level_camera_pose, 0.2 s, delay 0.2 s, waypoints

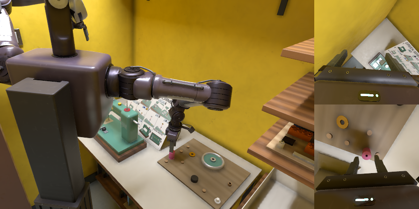R 125 735 868, 0 100 0, -33 0 -94, 44. L -454 269 1257, 5 92 38, 99 0 -11, 110. Base. Camera 822, 3 48 88, 100 -6 0
R531684467500600500467500406044 L386567564505592538599500489110 B500500500

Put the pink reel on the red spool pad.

R532686467500600500467500406044 L386567564505592538599499489110
